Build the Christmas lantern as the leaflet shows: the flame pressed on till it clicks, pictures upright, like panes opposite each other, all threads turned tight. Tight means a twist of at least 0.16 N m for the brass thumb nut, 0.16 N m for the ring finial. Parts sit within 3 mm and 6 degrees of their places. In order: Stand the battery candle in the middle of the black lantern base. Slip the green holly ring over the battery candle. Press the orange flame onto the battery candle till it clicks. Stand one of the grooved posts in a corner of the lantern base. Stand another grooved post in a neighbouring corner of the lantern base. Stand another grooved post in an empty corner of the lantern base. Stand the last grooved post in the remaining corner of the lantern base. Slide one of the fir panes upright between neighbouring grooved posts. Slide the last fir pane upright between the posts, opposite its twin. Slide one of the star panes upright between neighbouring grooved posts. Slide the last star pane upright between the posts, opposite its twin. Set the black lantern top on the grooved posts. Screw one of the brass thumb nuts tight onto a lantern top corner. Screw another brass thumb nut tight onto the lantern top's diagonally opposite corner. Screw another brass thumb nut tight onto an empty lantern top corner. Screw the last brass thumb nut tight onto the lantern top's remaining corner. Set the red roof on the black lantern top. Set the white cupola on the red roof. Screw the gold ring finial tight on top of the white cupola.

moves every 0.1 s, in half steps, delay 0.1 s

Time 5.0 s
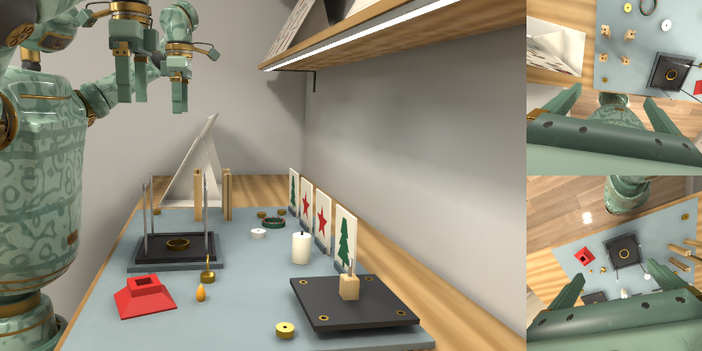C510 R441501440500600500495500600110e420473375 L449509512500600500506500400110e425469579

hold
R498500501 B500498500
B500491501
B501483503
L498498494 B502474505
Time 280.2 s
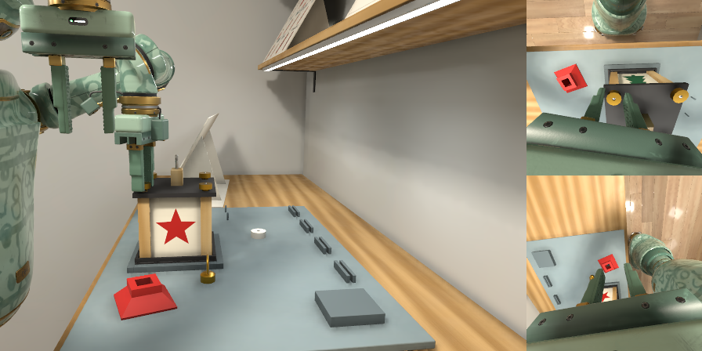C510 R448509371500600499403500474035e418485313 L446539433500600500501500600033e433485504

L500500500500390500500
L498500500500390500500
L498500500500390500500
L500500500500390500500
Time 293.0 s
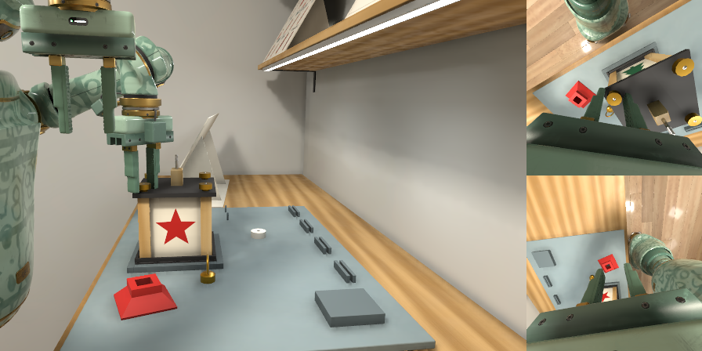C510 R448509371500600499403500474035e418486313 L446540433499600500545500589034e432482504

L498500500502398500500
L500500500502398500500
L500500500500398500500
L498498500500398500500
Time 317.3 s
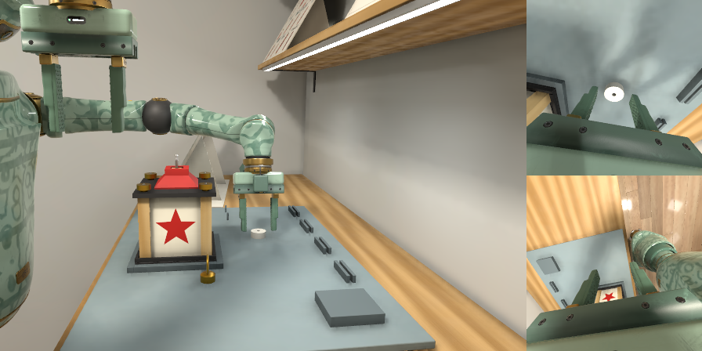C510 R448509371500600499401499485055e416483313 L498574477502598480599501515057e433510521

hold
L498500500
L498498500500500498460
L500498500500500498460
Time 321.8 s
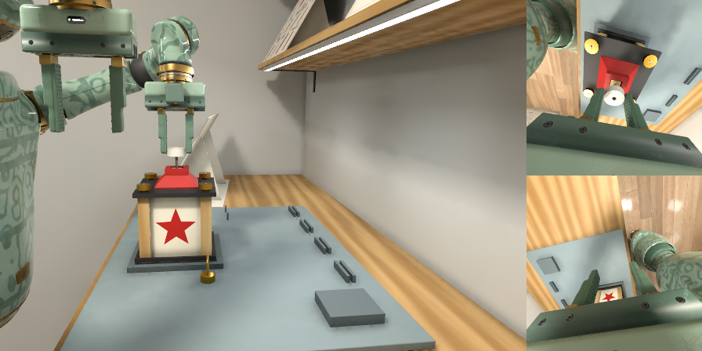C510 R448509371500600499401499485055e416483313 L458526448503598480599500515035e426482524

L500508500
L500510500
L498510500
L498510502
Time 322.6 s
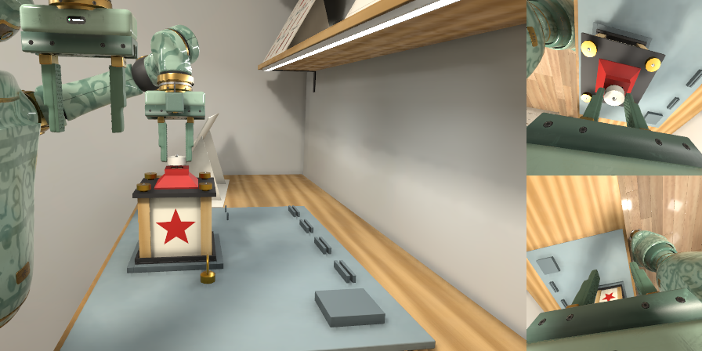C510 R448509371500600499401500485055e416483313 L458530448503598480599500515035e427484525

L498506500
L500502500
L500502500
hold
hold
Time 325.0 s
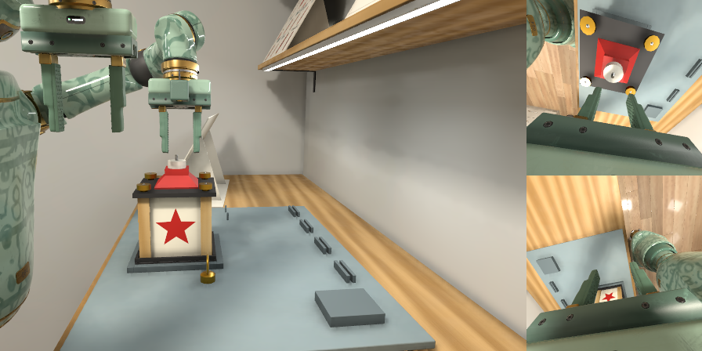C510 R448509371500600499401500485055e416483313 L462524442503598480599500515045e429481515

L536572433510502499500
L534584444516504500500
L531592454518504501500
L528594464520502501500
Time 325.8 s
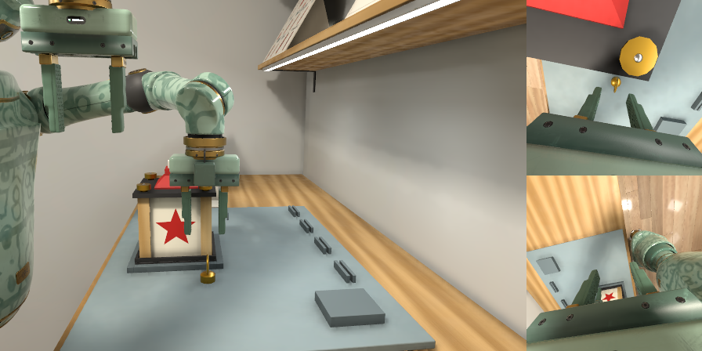C510 R448509371500600499401500485055e416483313 L476557419499600499599501511045e435496479

L502516498500500498500
hold
hold
hold
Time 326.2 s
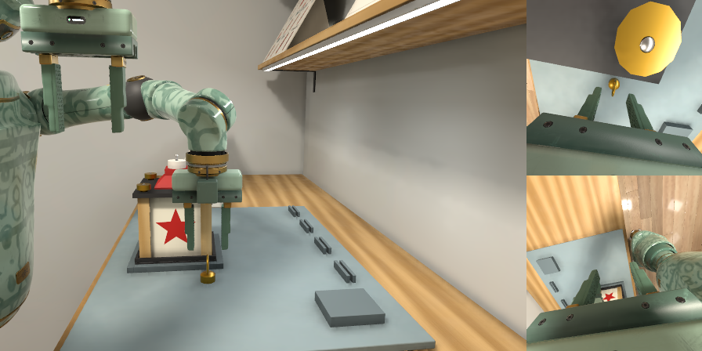C510 R448509371500600499401500485055e416483313 L477562418500600500599500511045e435499477

L500510500
L500524500500498500500
L500538500
L500542500
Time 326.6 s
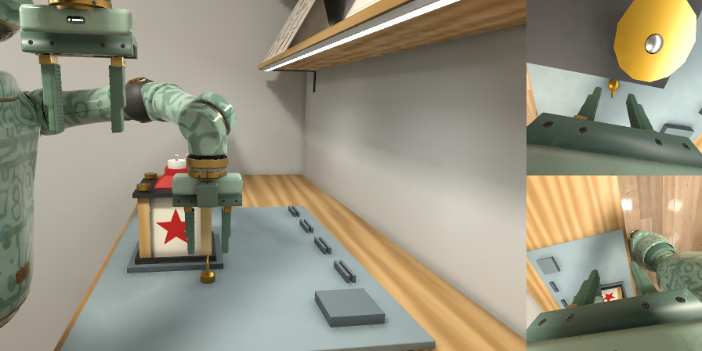C510 R448509371500600499401500485055e416483313 L477564418500600500599500512045e435500477

L498534500
L498520500
L500510500
hold
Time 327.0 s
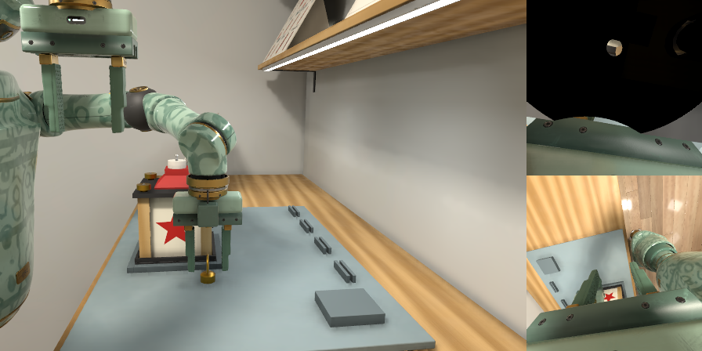C510 R448509371500600499401499485055e416483313 L477572418500600500599500512045e435505476

hold
L498498500500500500460
L498498502500500500460
L498498502500500498466
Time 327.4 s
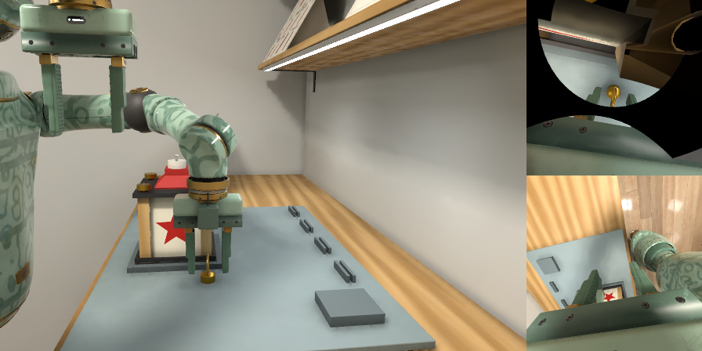C510 R448509371500600499401500485055e416483313 L477572418500600500599500512034e435505476

L500498500
hold
hold
hold
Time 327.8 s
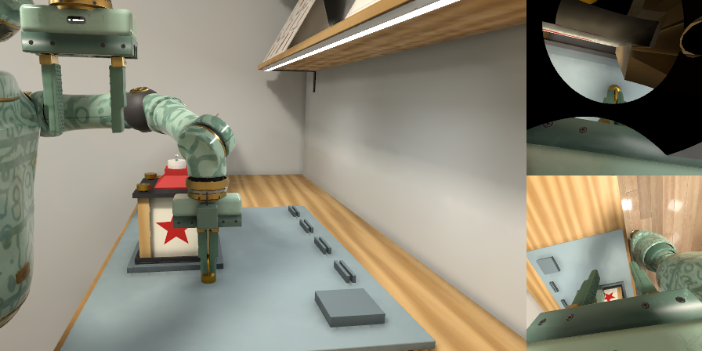C510 R448509371500600499401499485055e416483313 L477572418501600500599499512004e435505476

hold
L498486502
L498468502500498500500
L492442501500490502500
L485418504500478502500
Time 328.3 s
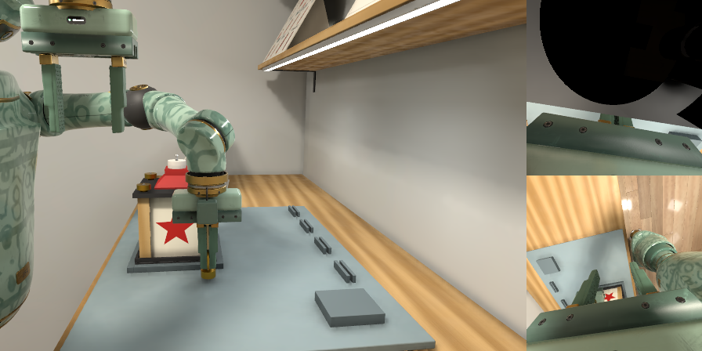C510 R448509371500600499401499485055e416483313 L477569418501600500599499512004e435503477

L478400511500464500500
L473390516500452500500
L470386526500442502500
L468390536500436502500
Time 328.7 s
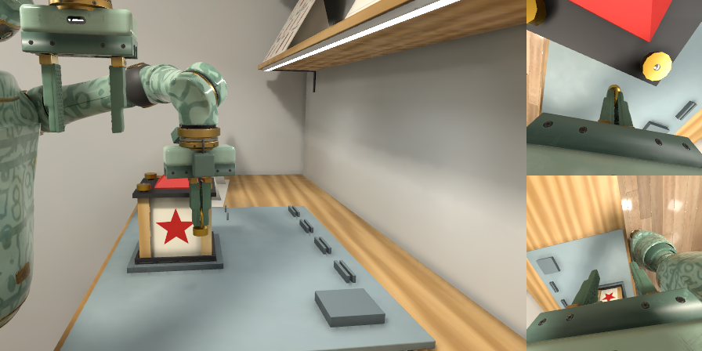C510 R448509371500600499401499485055e416483313 L473549420501600500593499537004e434490481

L465396547500434502500e484442552
L463406559502436500500e481448562
L461422571502442502500
L462442579500450502500
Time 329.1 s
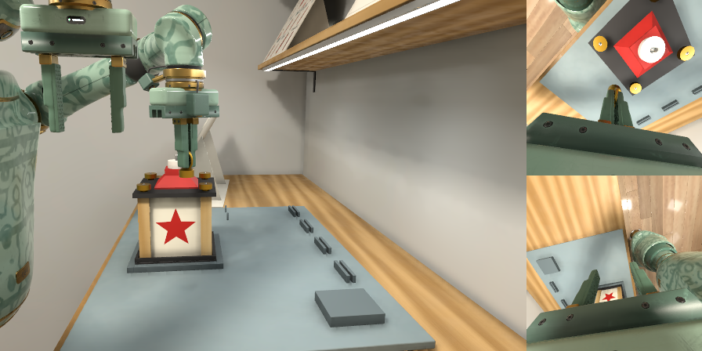C510 R448509371500600499401499485055e416483313 L466526430501600500565499576004e430477493

L470468577500462502500
L478490566502472502500
L485502544502484502500
L492504527502492500500
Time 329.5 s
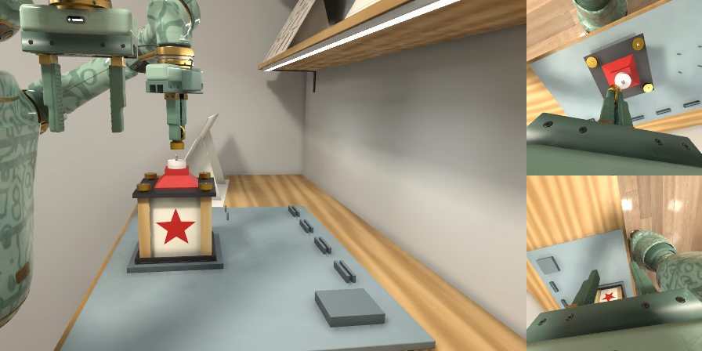C510 R448509371500600499401499485055e416483313 L459518445501600500540500592004e426472509

L496502514
L497500504500498500500
hold
hold
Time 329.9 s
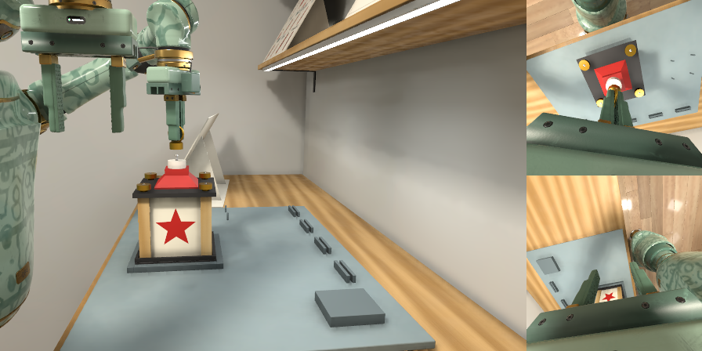C510 R448509371500600499401499485055e416483313 L458519449500600500536499593004e425472513

hold
L500502500
L502506500
L502508500
L500508500
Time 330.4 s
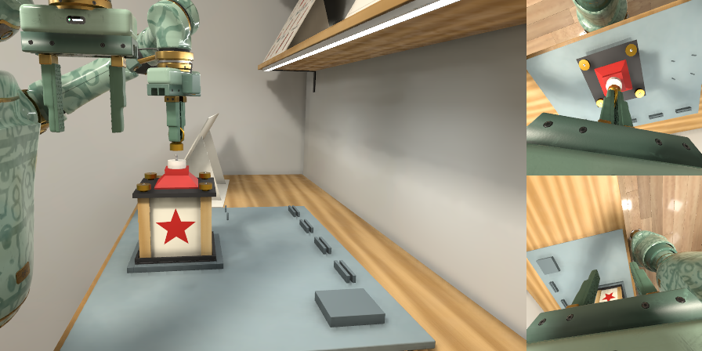C510 R448509371500600499401500485055e416483313 L459520449500600500536500593004e426473513

L498508500
L498510500
L500510500
L500510500
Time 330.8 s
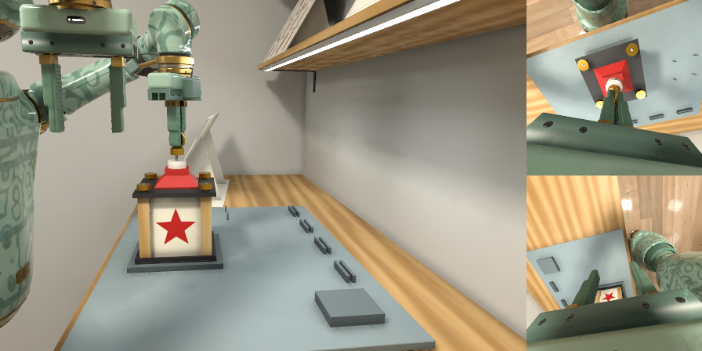C510 R448509371500600499401500485055e416483313 L459522449500600500536500593004e426474513

L500508500500500500500
hold
hold
hold
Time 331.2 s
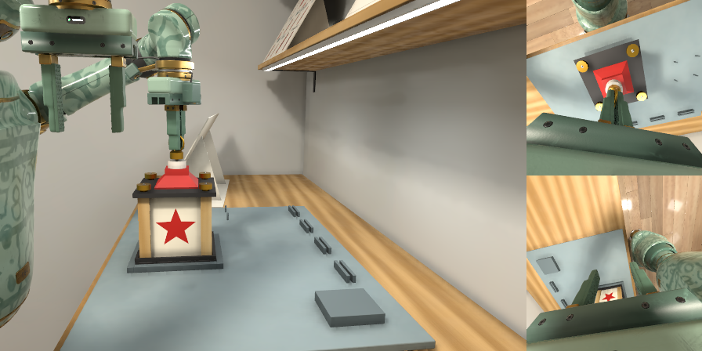C510 R448509371500600499401500485055e416483313 L458524449500600500536500593004e427475513

L502498500500542500500
L502498500500582500500
L500500498500596500500
L500500498500600500500
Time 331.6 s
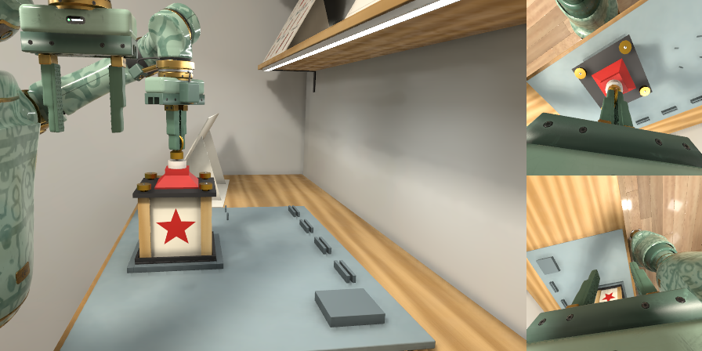C510 R448509371500600499401500485055e416483313 L459524449500600500562500579004e426474513

L500500498500600500500
L500500498500600500500
L498500500500600500500
L498500500500600500500
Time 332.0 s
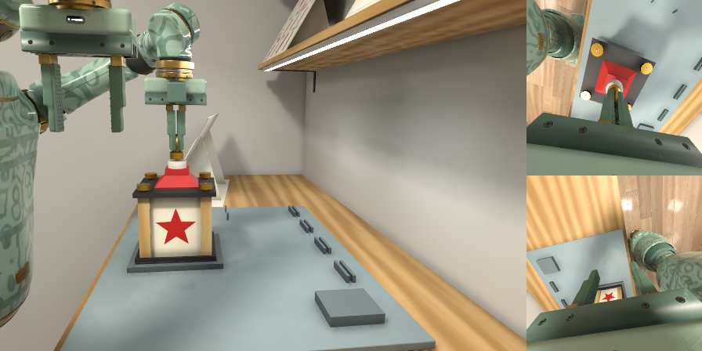C510 R448509371500600499401500485055e416483313 L458524449500600500599500516004e426473513

L498500500500600500500
L498500500500600500500
L498500500500598500500
L498500500500598500500
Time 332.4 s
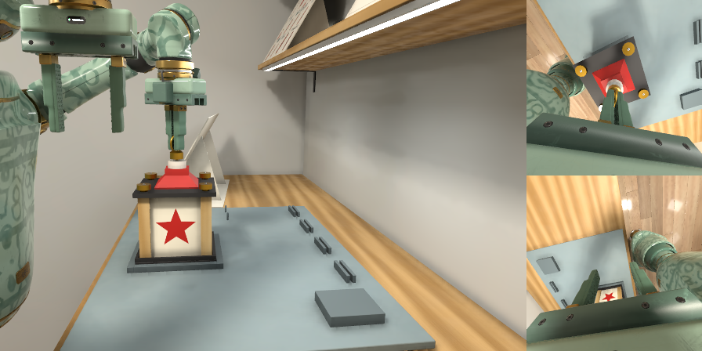C510 R448509371500600499401499485055e416483313 L458524449500600500583500445004e425472513

L498500500500598500500
L498500500500598500500
L498500502500598500500
L498500502500592500500
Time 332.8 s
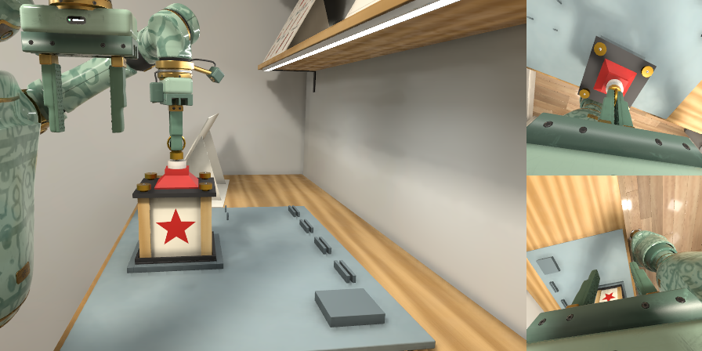C510 R448509371500600499401499485055e416483313 L458524449499600500524500403004e425471513

L498500502500558500500
hold
hold
hold
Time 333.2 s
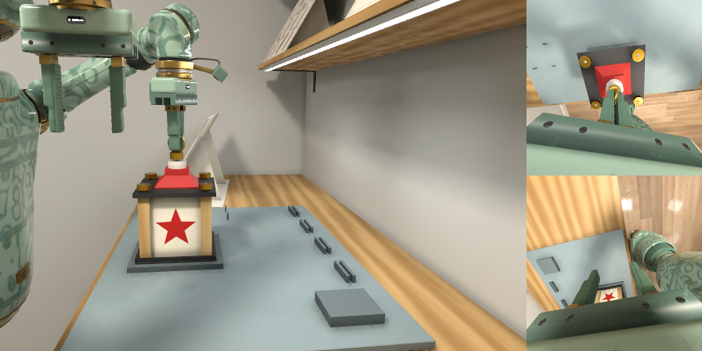C510 R448509371500600499401499485055e416483313 L458524449499600500480500402004e424470513

L498500500500500500540
L498500500500500500540
L498500500500500500535
hold
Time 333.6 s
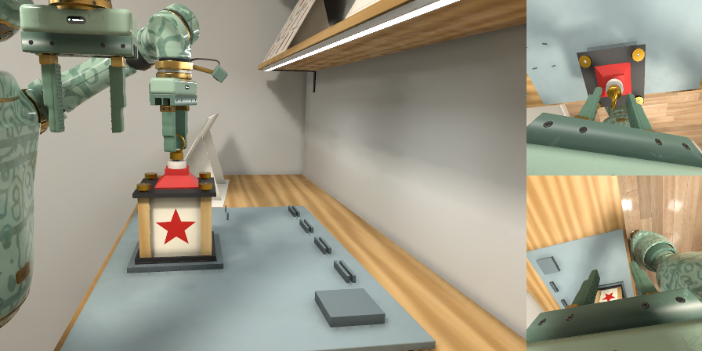C510 R448509371500600499401499485055e416483313 L458524449499600500480500402050e424470513

hold
hold
L500498502500476498500
L500498502500434498500
L500498500500406500500
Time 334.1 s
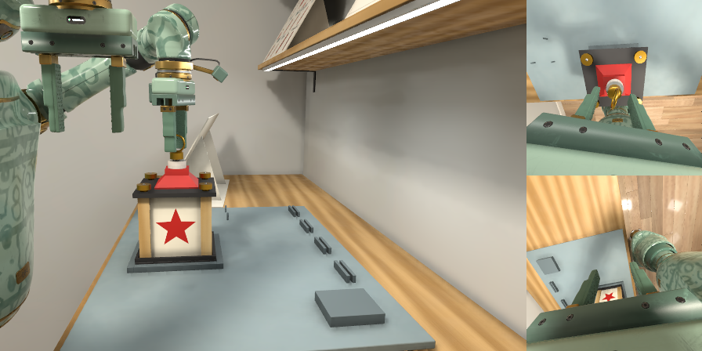C510 R448509371500600499401499485055e416483313 L458524449500600501494501400050e424470513

L500498500500396500500
L500498500500396500500
L500500500498396500500
L498500502498396500500e507514505
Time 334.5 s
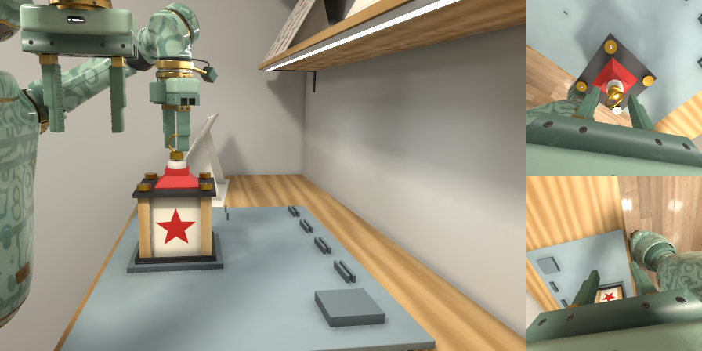C510 R448509371500600499401499485055e416483313 L458524449500600501565501424050e424471513

L498498502500396500500
L500498500500396500500
L500498500500396500500
L498498500500396500500
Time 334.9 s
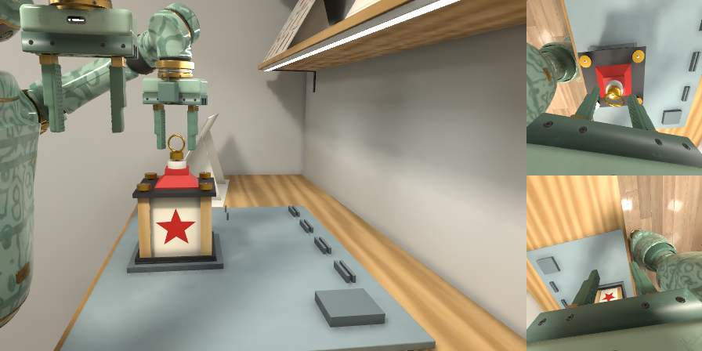C510 R448509371500600499401499485055e416483313 L458524449500600500600500492050e425473513

L498498500500396500500
L498500500500396500500
L500500500500396500500
L500500500500396500500
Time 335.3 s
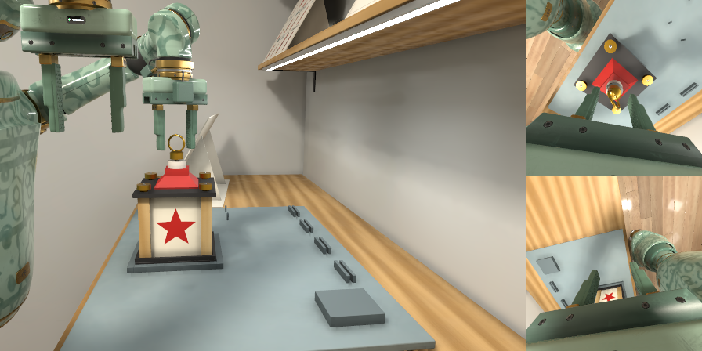C510 R448509371500600499401500485055e416483313 L458524449500600500576500565050e426474513

L500498500500394500500
L498498500500418500500
L498498500500462500500
hold
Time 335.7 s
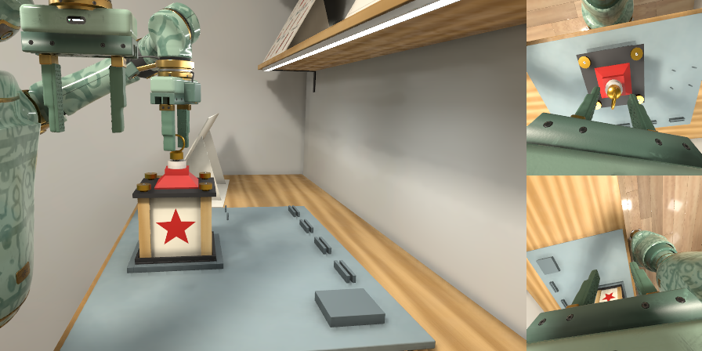C510 R448509371500600499401499485055e416483313 L458523449500600500520500598050e427475514

hold
L500500500500500500460
L498500500500500500460
L498500500500500500468
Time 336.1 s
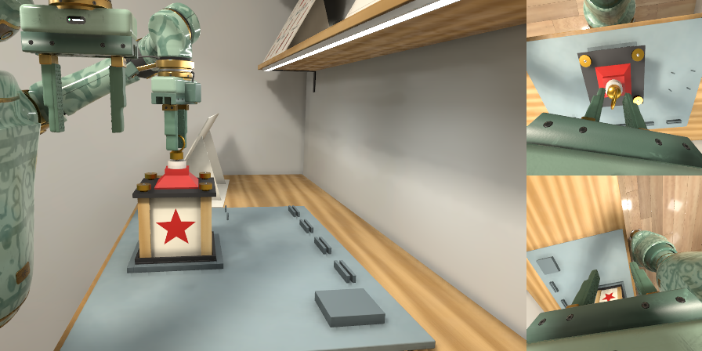C510 R448509371500600499401499485055e416483313 L458523449499600500519500598017e427475513

hold
hold
hold
L500498502500508500500
L500498502500544500500
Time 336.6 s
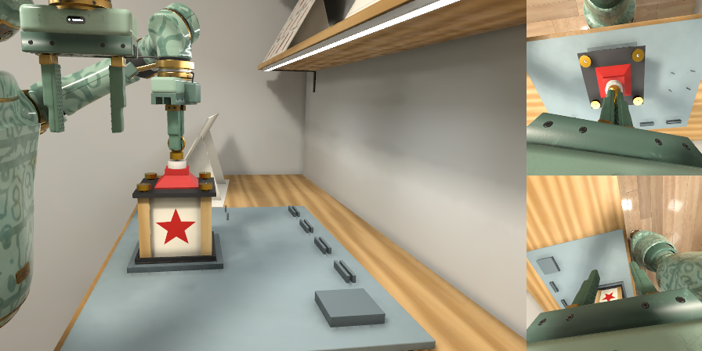C510 R448509371500600499401500485055e416483313 L458524449499600500519500598003e427475513

L500498502500584498500
L500498502500602498500
L500498500500606500500
L500498500500606500500
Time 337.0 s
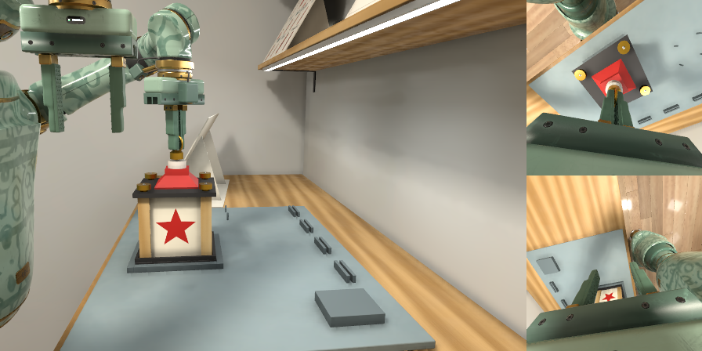C510 R448509371500600499401499485055e416483313 L458524449500600500558500582003e426474513

L500498500500604500500
L500498500500604500500
L500498500500606500500
L500498500500606500500
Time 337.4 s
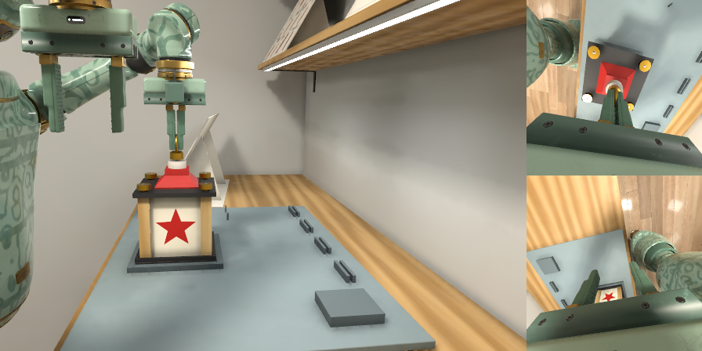C510 R448509371500600499401500485055e416483313 L458524449500600501600500506003e425472513

L500498500500604500500
L500498500500606500500
L500498500500606500500
L500500500500604500500
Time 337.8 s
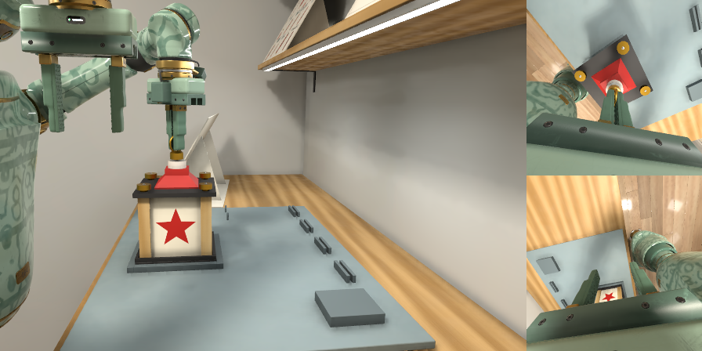C510 R448509371500600499401500485055e416483313 L458524449500600501574501433003e425471513

L500500500500604500500
L500500500500606500500
L500500500500600500500
L500500500500562500500
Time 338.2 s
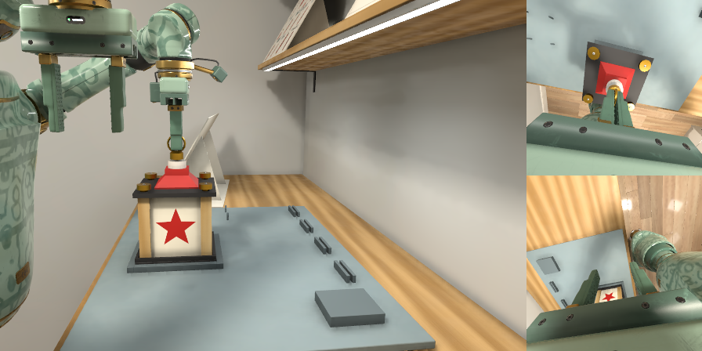C510 R448509371500600499401500485055e416483313 L458524449500600500504500400003e424470512

hold
hold
hold
L500498500500500500540
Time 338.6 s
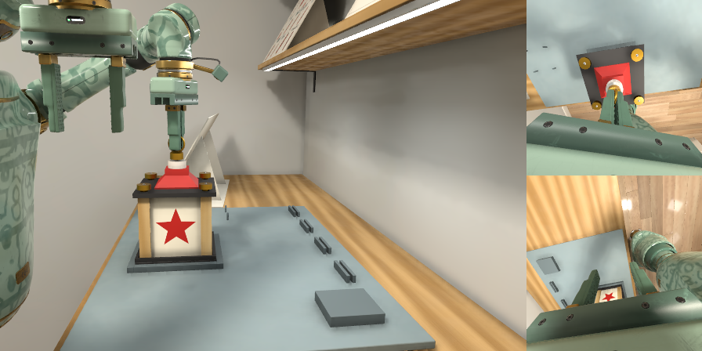C510 R448509371500600499401500485055e416483313 L458524449500600500477500403003e424470512

L500498500500500500540
L500500500500500500540
L498500500500500500511
hold
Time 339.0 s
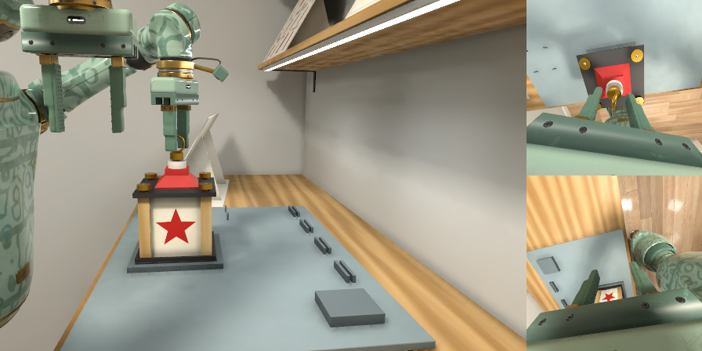C510 R448509371500600499401499485055e416483313 L459524449500600500477500403043e424470512

hold
hold
hold
L500498500500476500500
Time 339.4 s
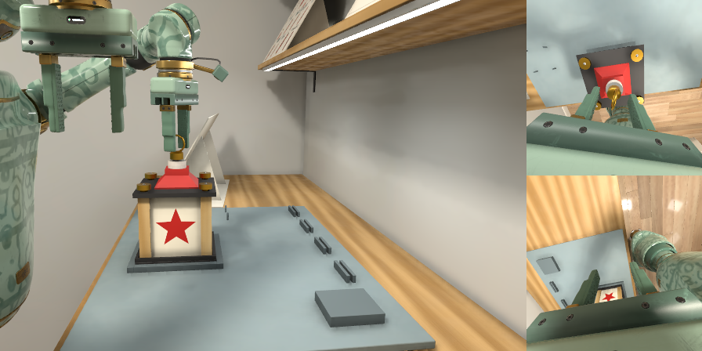C510 R448509371500600499401500485055e416483313 L459524449500600500477500403051e424470512

L500498500500434500500
L498500500500406500500
L498500502500398500500
L500500502500396500500
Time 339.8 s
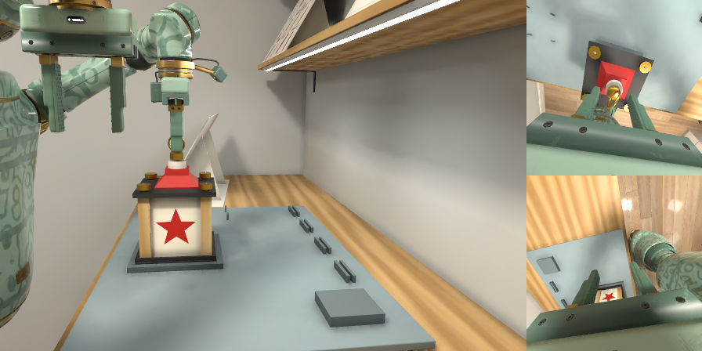C510 R448509371500600499401499485055e416483313 L459524449500600501519501402051e424470512

L500500502500396500500e503508505
L498498500500396500500
L498498500500394500500
L498500500500396498500
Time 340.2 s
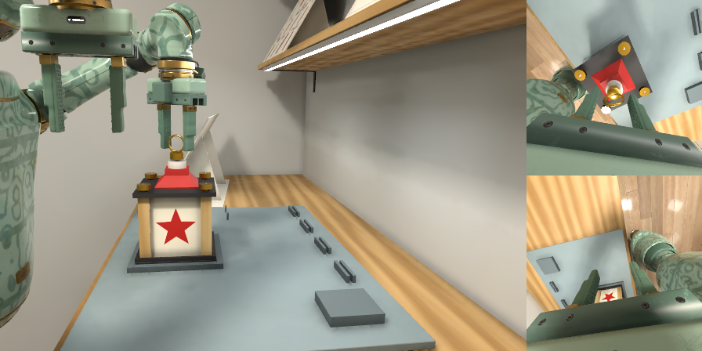C510 R448509371500600499401499485055e416483313 L459524449499600501588501452051e425472513

L498500502500396498500
L498498502500396500500
L498498500498396500500
L498500500500396500500e506512503
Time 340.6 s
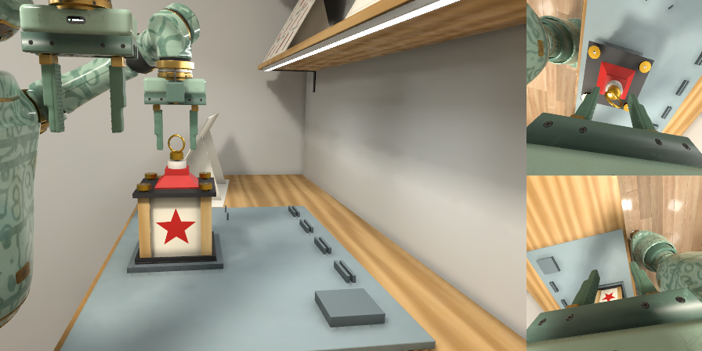C510 R448509371500600499401499485055e416483313 L458524449500600501596500528051e425472513

L498500502500396500500
L498498500500396500500
L498498500500396500500
L498500500500420500500
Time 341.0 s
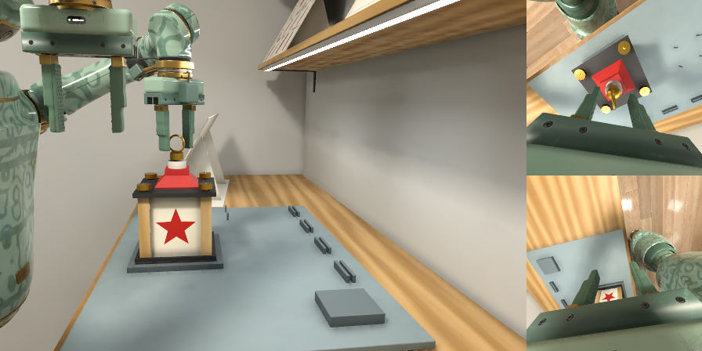C510 R448509371500600499401499485055e416483313 L458524449500600500548500588051e426474514

L500500500500462500500
hold
hold
L498498500500500500460
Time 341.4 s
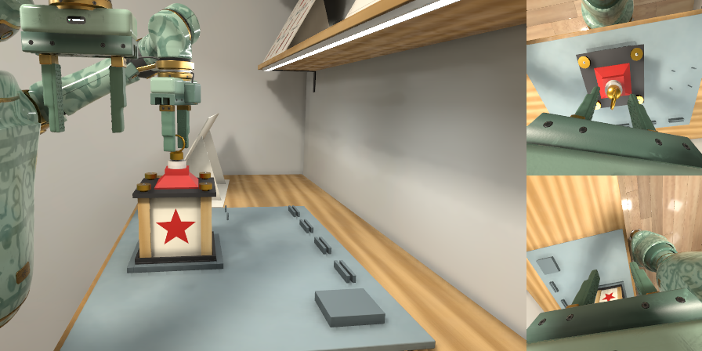C510 R448509371500600499401499485055e416483313 L458524449500600500523500597051e427475513

L498498500500500500460
L498500500500500500464
hold
hold
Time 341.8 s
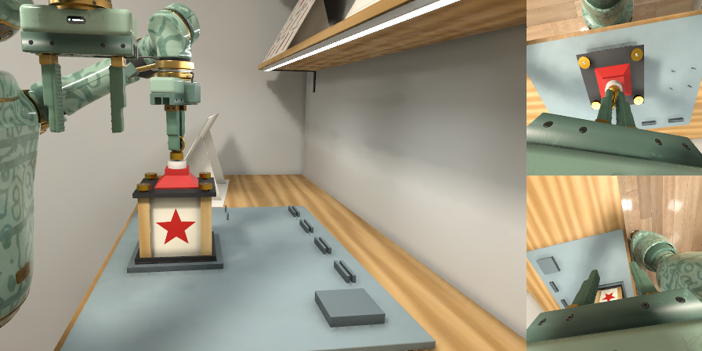C510 R448509371500600499401500485055e416483313 L458524449499600500523500597004e427475513

hold
L500498502500508500500
L500498502500544500500
L500500502500584500500
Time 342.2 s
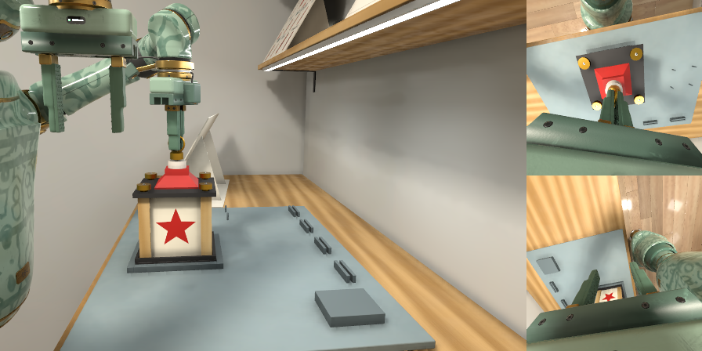C510 R448509371500600499401499485055e416483313 L458524449499600500529500596004e427475513

L500500502500602500500
L500500500500606500500
L500500500500606500500
L500500500500606500500
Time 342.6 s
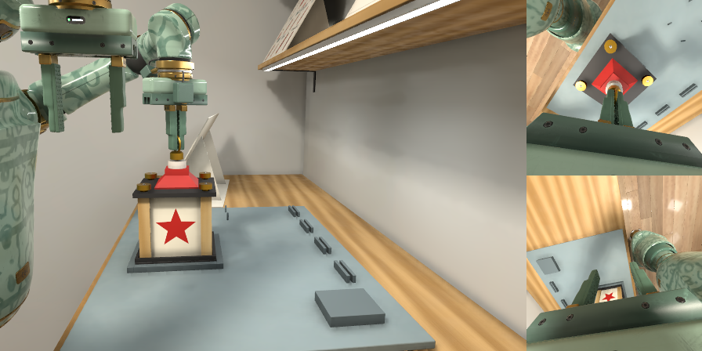C510 R448509371500600499401500485055e416483313 L458524449499600501581500558004e426473513

L500500500500606500500
L500500500500604500500
L500500500500606500500
L500500500500606500500
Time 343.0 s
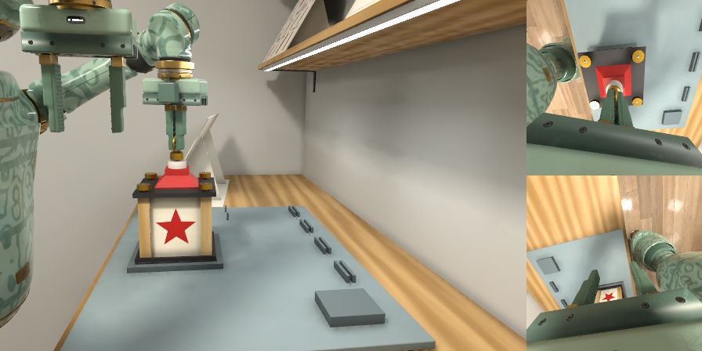C510 R448509371500600499401499485055e416483313 L458524449500600501596500473004e425472513

L500500500500606500500
L500500500500604500500
L500500500500604500500
L500500500500606500500
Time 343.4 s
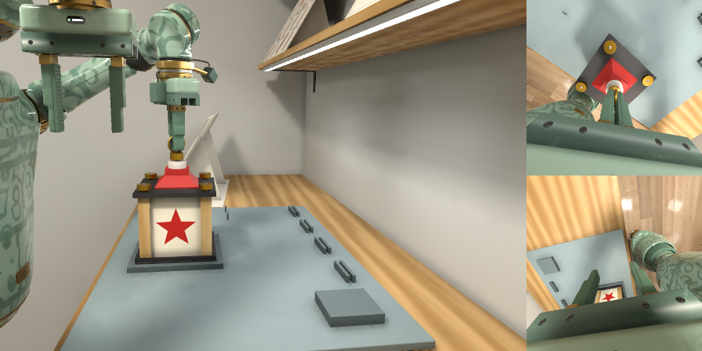C510 R448509371500600499401500485055e416483313 L458524449500600501549501413004e425471513

L498500500500606500500
L498500500500598500500
L498500500500560500500
L498500500500520500500
